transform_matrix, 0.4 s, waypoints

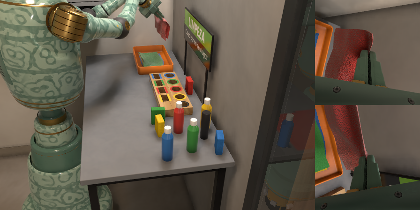R 678 82 298, 73 -2 -68, 65 -29 70, 2. L 752 231 295, 75 12 -65, 65 -29 70, 2. Base. Camera -301 -1254 763, 50 69 -52, 81 -58 0
right matrix: 0.211 0.647 0.732 0.678 0.957 -0.291 -0.018 0.082 0.201 0.704 -0.681 0.298; gripper: 0.002
left matrix: 0.109 0.654 0.748 0.752 0.949 -0.293 0.119 0.231 0.298 0.697 -0.652 0.295; gripper: 0.002
base: 0.000 0.000 0.000

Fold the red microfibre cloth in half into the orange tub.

right matrix: 0.211 0.647 0.732 0.678 0.957 -0.290 -0.020 0.082 0.200 0.705 -0.681 0.298; gripper: 0.001
left matrix: 0.106 0.654 0.749 0.752 0.948 -0.293 0.121 0.230 0.299 0.697 -0.652 0.295; gripper: 0.001
